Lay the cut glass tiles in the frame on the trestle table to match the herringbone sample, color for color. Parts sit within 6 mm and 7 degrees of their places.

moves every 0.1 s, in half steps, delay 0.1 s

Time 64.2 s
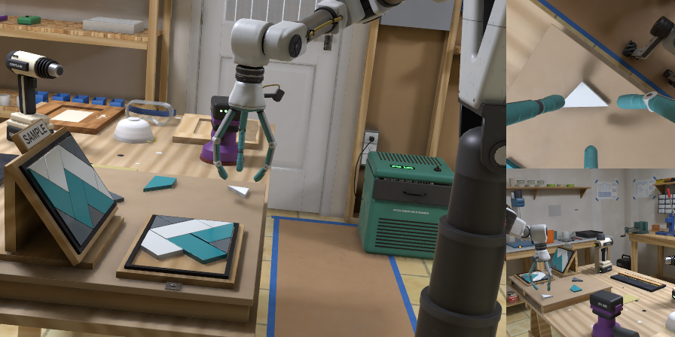C516 R502613621500600501508501400066t500461699i534520699m466520699e569513677

R508520512499496499500
hold
R501500499
hold
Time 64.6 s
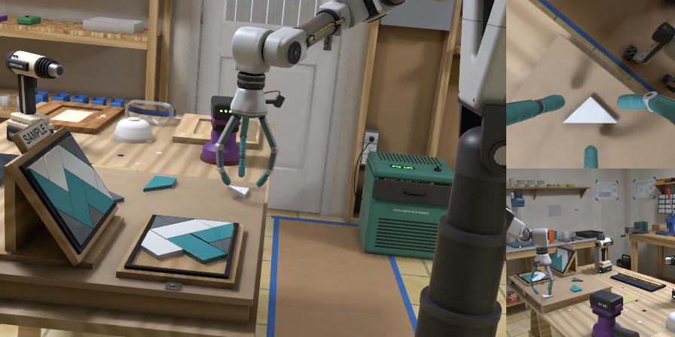C516 R503615622500600500509500400066t500461699i534520699m466520699e570513677

hold
hold
hold
R500496497
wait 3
R503510497t500503500i498499500m502498500e501498501
R503524497500500503500t500508500i493496500m507496500e499500499
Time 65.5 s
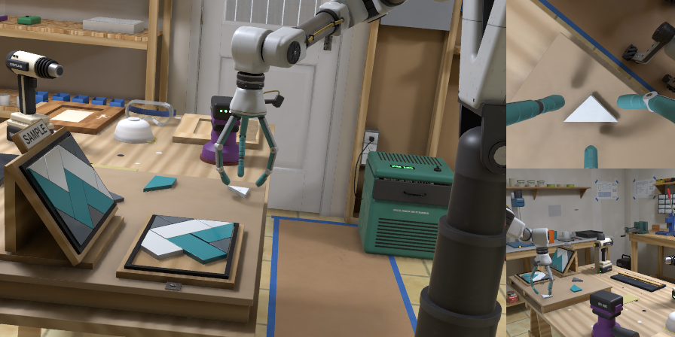C516 R503615622500600500509500400065t500462699i534520699m466520699e570513677

R501532499t500512500i490494500m510494500
R501530499t500501500i499499500m501499500
R503520497t500505499i493496499m507496499
Rt500503500i498499500m502499500
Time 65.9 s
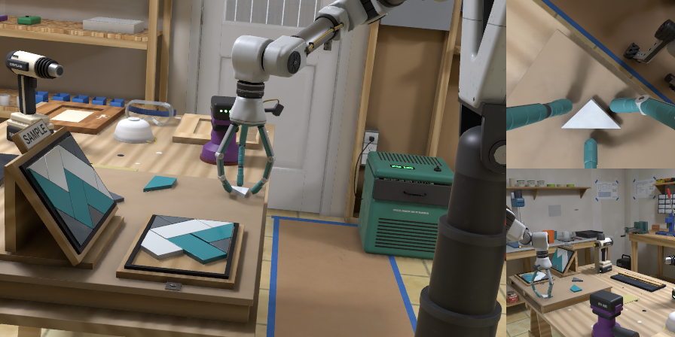C516 R503620622499600500509500400048t500469699i527516699m473515699e569515677

Ri497498500m504498500
Rt500502500i497498500m503498500
Rt500506498i491495498m509495498
Rt500509498i488493497m511493497
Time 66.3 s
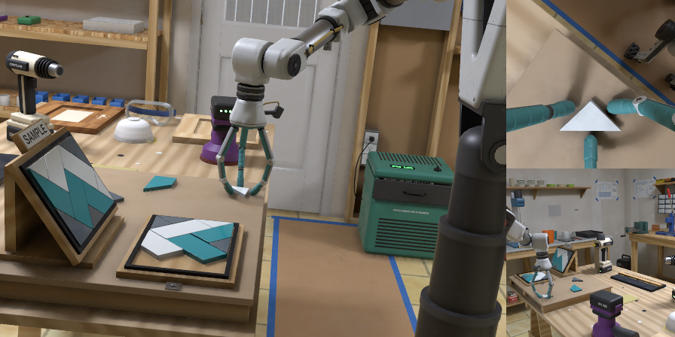C516 R503621622499600500509500400034t500476698i521512698m480511699e569515677

R501500499t500498501i502501501m497502501
Rt500495502i506504502m493504502
Rt500494502i507504502m493504502
hold
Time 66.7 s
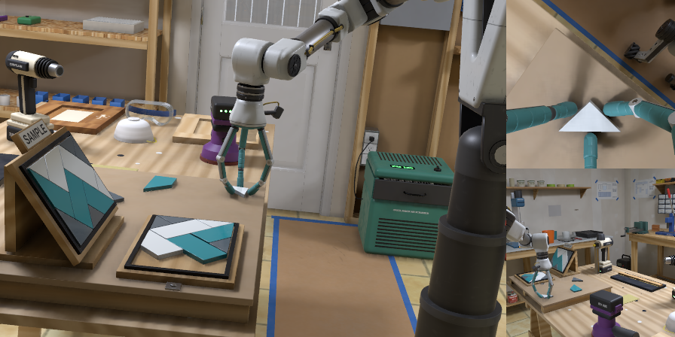C516 R502621622499600500509500400037t500475699i521512699m478512699e569515677

Rt500496501i504502502m497502501
R501498499m497502501
hold
Rt500498500i504502501
Rt500501500m499500500
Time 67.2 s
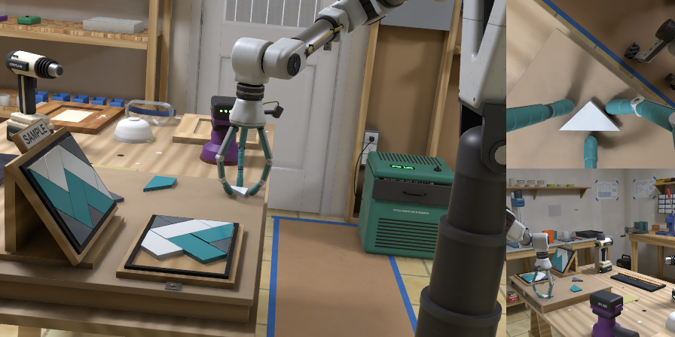C516 R502620622499600500509500400042t500472700i523513700m475514700e569515677

hold
Rt500503499i500500501m502499499
Rt500507499i496497500m505497499
Ri495497500
Rt500505500i495497499m504498500
Rt500504500i495497499m504498500
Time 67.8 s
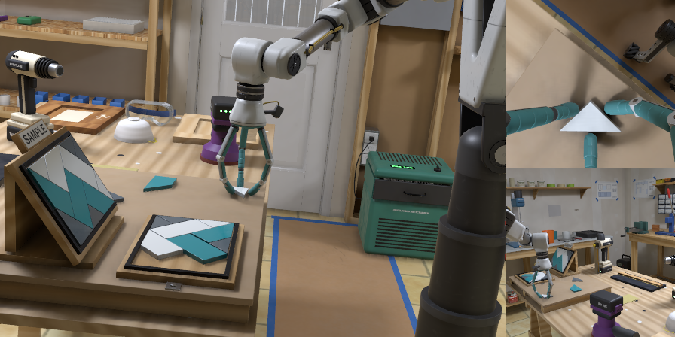C516 R502620622499600500509500400031t500479699i520511700m480511699e569515677

Rt500504500i495497500m504498500
Rt500505500m504498500
Rt500502499i498499499m502498499
Rt500505498i492496497m508495497
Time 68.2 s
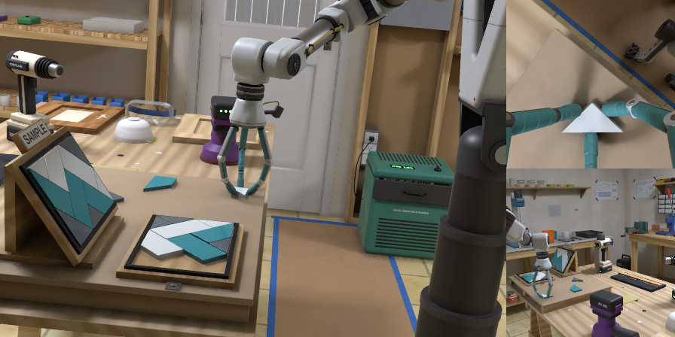C516 R502620622499600500509500400027t500482700i518510700m482511700e569515677

Rt500506498i491495497m509494497
hold
R503490497
R503480497
R500466492501502501500
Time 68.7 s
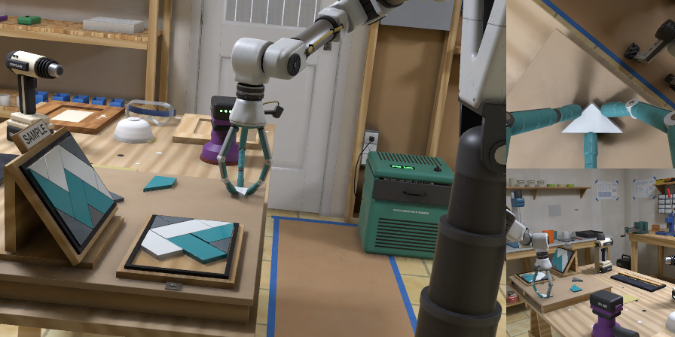C516 R502620622499600500509500400025t500482699i517510699m483510699e569514677

R496456483501506501500
R488452460503510500500
R479454433503514500500
R469466405506516500500
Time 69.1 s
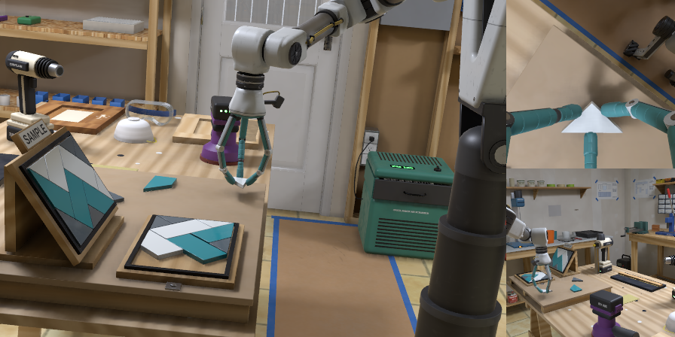C516 R500612617499600501504501400025t500482699i517510699m483510699e566515675

R463478386506518500500
R459490375506520500500
R458494371506522500500
R458496371507522501500e406548413
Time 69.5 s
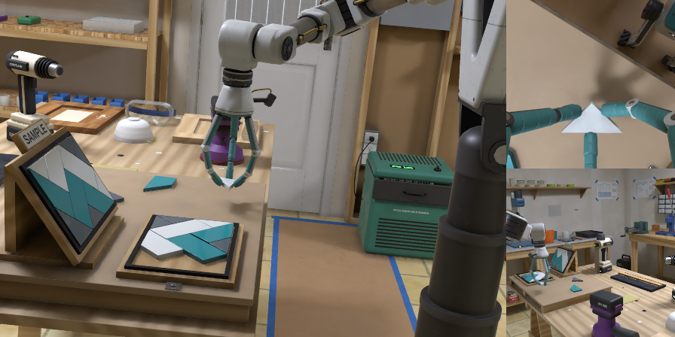C516 R493610597500600505493505400025t500482699i517510699m483510699e550524664

R459496369506520503500e410542406
R458496371506520503500e414536401
R461498370506520503500
R459498372506522503500
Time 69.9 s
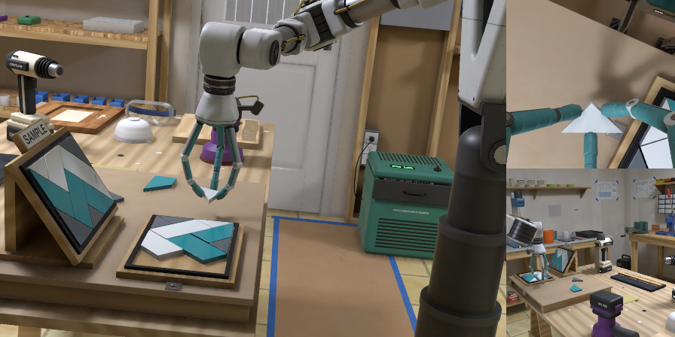C516 R486610575500600508480508402025t500482699i517510699m483510699e534532646

R459498372504522504500
R458498371504520504500
R458498371504520504500
R459498369504520504500
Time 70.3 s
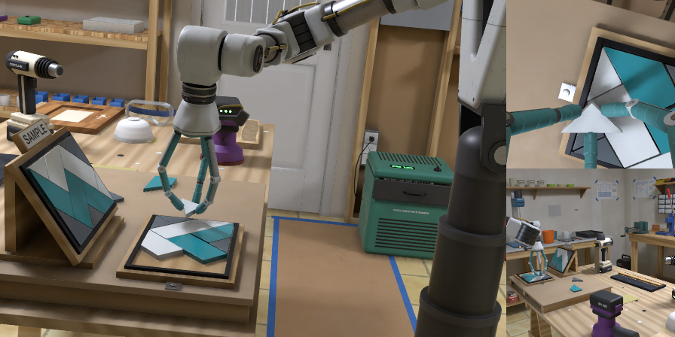C516 R478610554500599512468511406025t500482699i517510699m483510699e523536625

R461498370504520504500
R459496372504520504500
R459496372506520505500e467488357
R463500383506520505500e476484365
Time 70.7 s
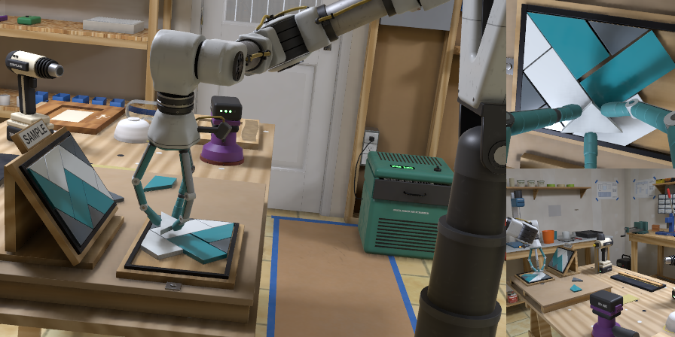C516 R470610532500599515457513411025t500482699i517510699m483510699e515537601

R469504400504518504500
R478508426504516504500
R485510448502512504500
R491506471
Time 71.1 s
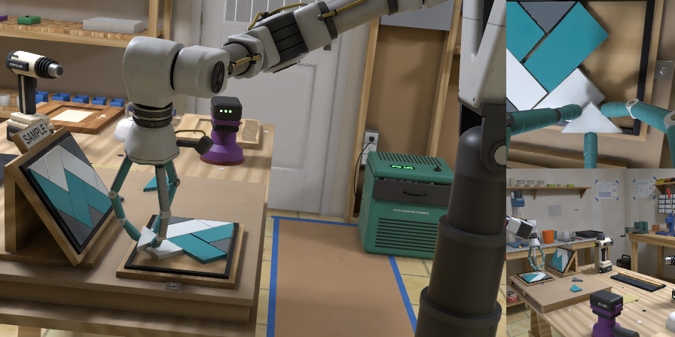C516 R465612517500598518447515417025t500482699i517510699m483510699e514535582

hold
Ri492497498
hold
hold
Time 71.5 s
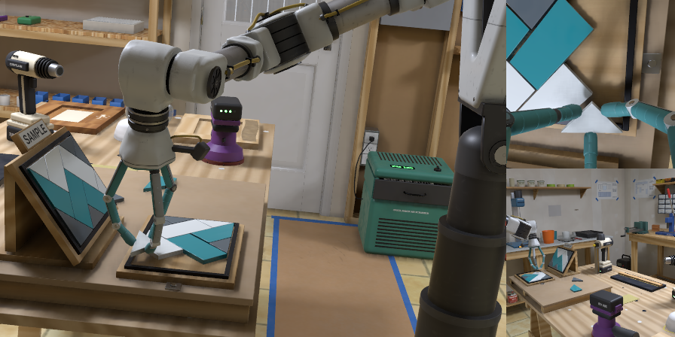C516 R464612516499598518447515417025t500483699i517510699m483510699e514535581

hold
hold
R504500498
R504500498501502499500
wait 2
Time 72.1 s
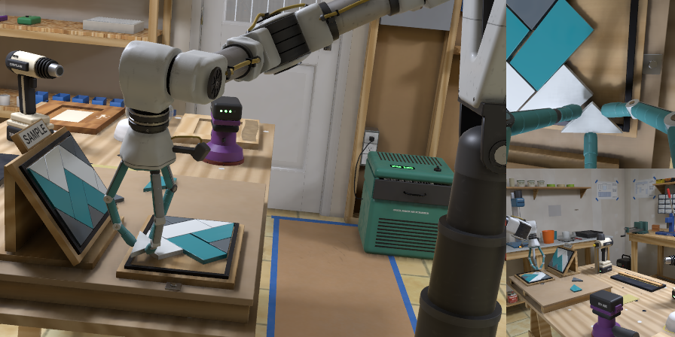C516 R465612516500598518446515417025t500483699i517510699m483510699e514535581

hold
R504502501495498503500
R506508503490496508500
R504512504490496508500
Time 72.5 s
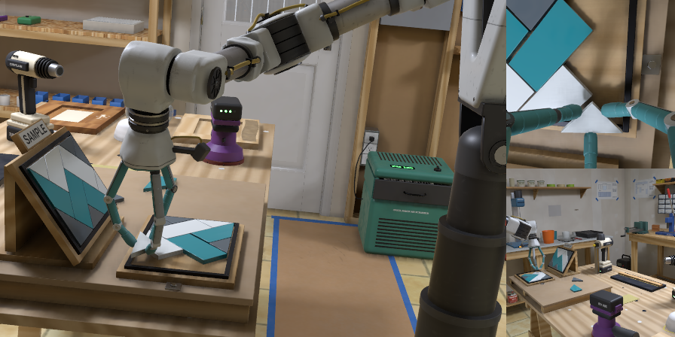C516 R465613516498599516447513416025t500483699i517510699m483510699e514536583

R504512501
R501510499
R503508497
R503504497
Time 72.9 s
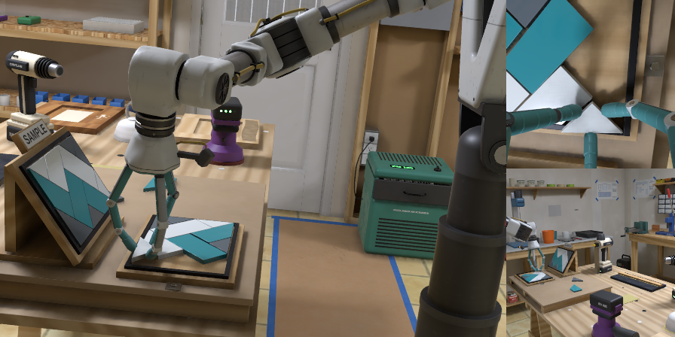C516 R465615516496599513447509415025t500483699i517510699m483510699e515538585

hold
hold
hold
R503500500499496499500
R503500500500494497500i493495498m509496497
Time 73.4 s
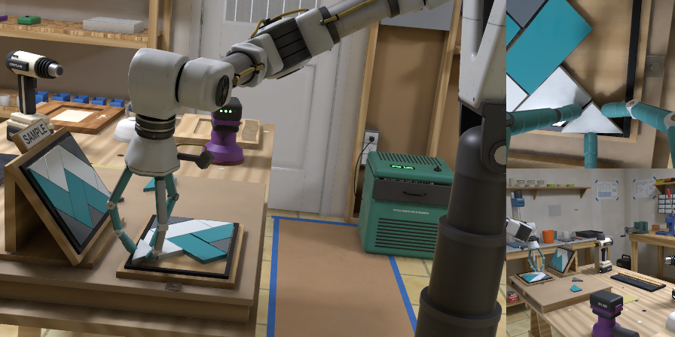C516 R465616516496599513448509415025t500483699i517510699m483510699e515538585

hold
hold
hold
Rt500504499i493497498m506496498
Rt500501499i498499499m502499499
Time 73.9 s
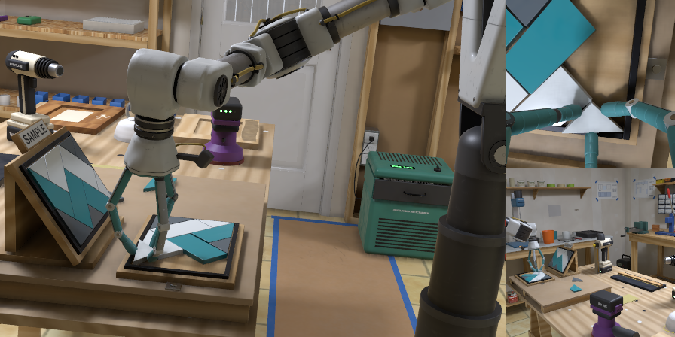C516 R465616516497599513450510414025t500483699i518510699m483511699e515538585

Rt500499500i501500500m499500500
Rt500499500i501501500m499501500
Rt500498500i502501500m499501500
Rt500498500i502501500m498501500
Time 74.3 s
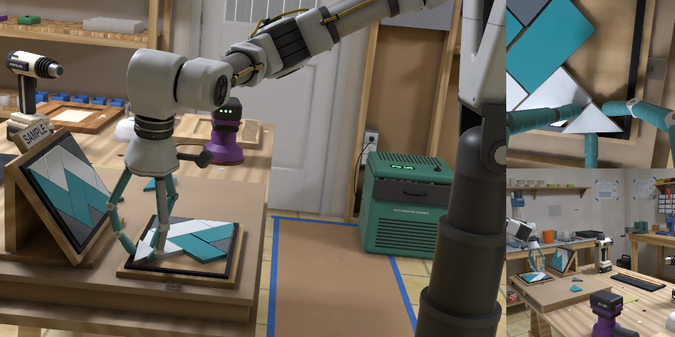C516 R465616516497599513450510414029t500481699i520511699m482512699e515538585

Rt500496500i502501500m497501500
Rt500496500i501501500m498500500
Rm499500500
hold
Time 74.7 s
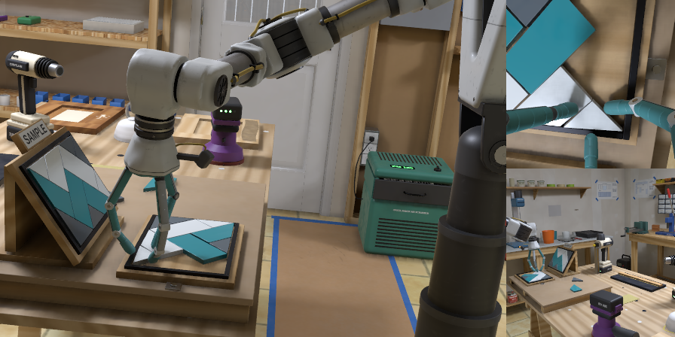C516 R465616516497599513450510414035t500476699i521512699m479512699e515538585

hold
R501498501
R499498504
R496498504
R497498503
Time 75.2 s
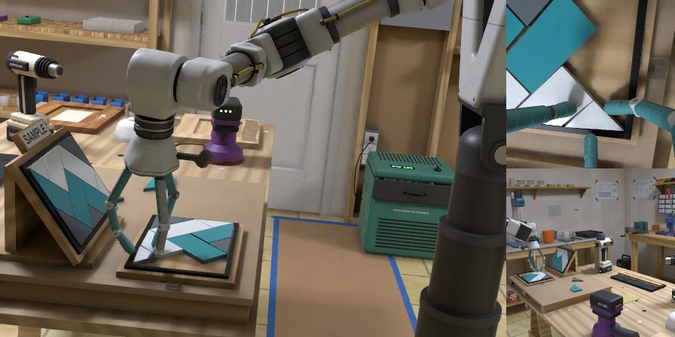C516 R465616517497599513450510414035t500476699i521512699m479512699e515538586

R499498501
hold
R503498497
R504498496
R505498494
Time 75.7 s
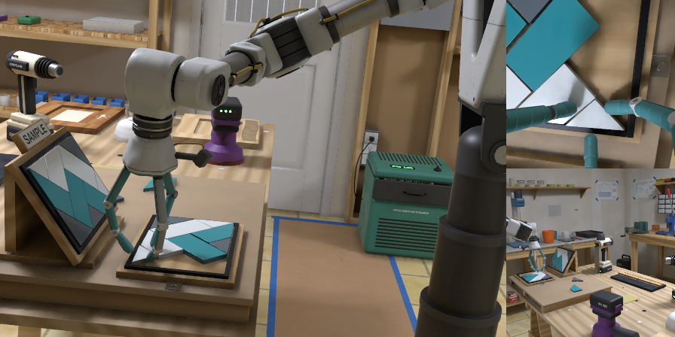C516 R464616517497599513450510414036t500476699i521512699m479512699e515538586

hold
hold
hold
R501484499t500496500i503502500m497502500
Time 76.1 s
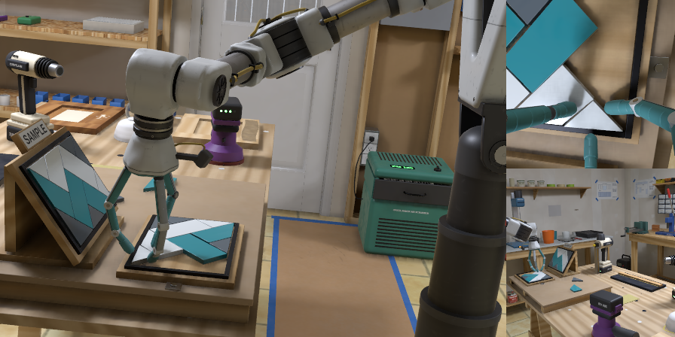C516 R465616517497599513450510414036t500476699i521512699m479512699e515538586

R503470503t500491500i508505500m492504500
R503460521500498500500t500486500i512507500m488507500
R504460547499496499500t500487500i511507500m489506500
R502468582499492499500m493504500
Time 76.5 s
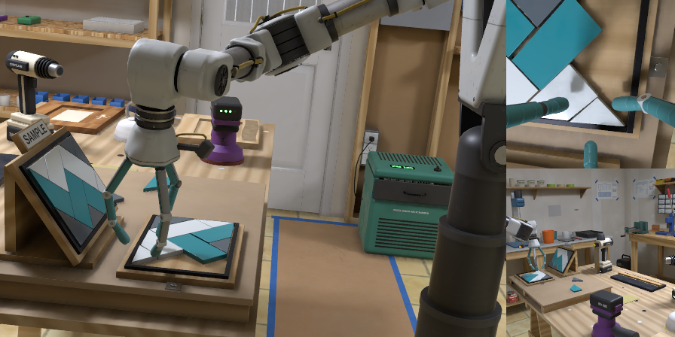C516 R465611520497599513451510414063t500461699i533519700m467519699e514536590

R502478609497488497500i503502500e506492613
R501490627497486497500e512488627
R500494635497486497500e521488629
R500496637497484497500
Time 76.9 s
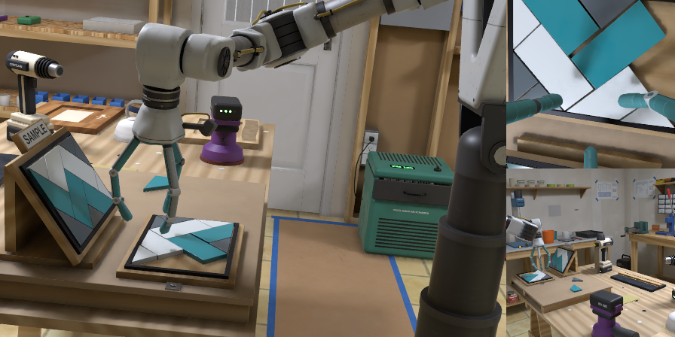C516 R465608540497599510457508410070t500458699i536521699m465521699e516535610

R500498637496484496500
R497498638496484496500
R496498636497484497500
R493498636497484497500
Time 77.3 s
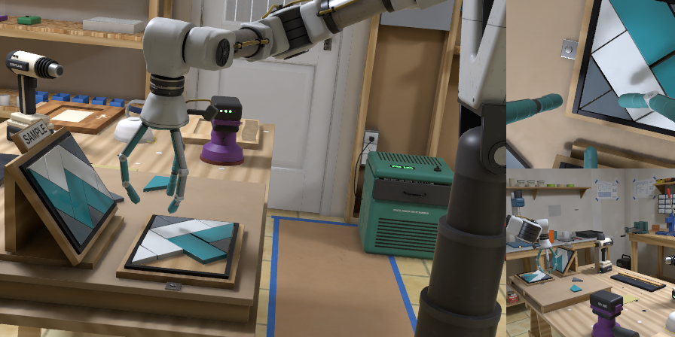C516 R464608564498600507466506406070t500458699i536521699m465521699e523532631

R493498636497484497500
R490498636496486499500e547468588
R490496636496486499500
R487496637496486499500
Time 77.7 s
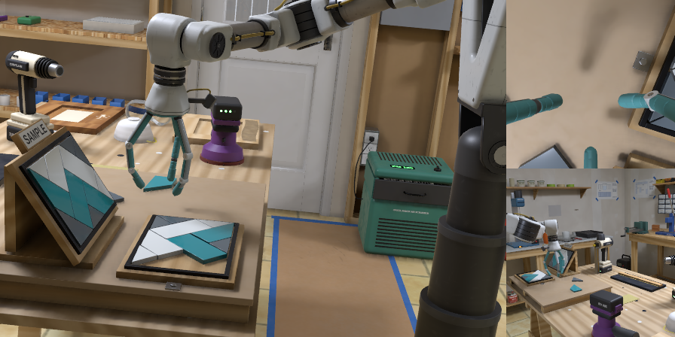C516 R463608588499600505475504403070t500458699i536521699m465521699e532528646

R487498637496484499500
R486500635497484497500
R486502632496484499500
R486510617497486500500
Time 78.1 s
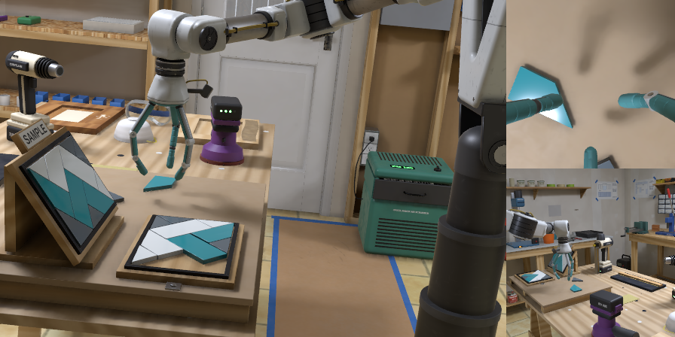C516 R460609612500600502485502401070t500458699i536521699m465521699e539523657

R488520597497486500500
R492528566499488499500
R495528539499492499500
R499520516
